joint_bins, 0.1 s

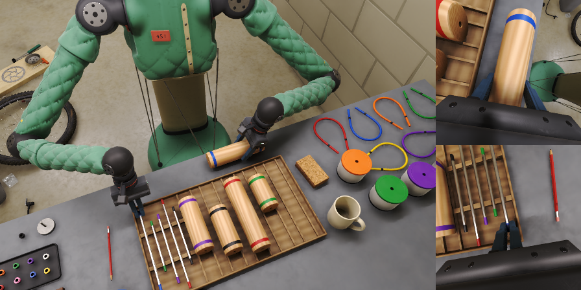R joints 38 45 -40 125 -135 96 44, 702 -214 894, 42 7 -91, 16 -99 -1, 7. L joints 21 46 -27 137 -110 93 -20, 529 168 878, 7 -45 -89, -99 -17 1, 60. Torso joints 648. Camera 1159 -36 1915, -54 10 -84, 21 98 -1

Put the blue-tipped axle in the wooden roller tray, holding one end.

128 128 128 128 128 128 128 0 128 128 128 128 128 128 128 115 128
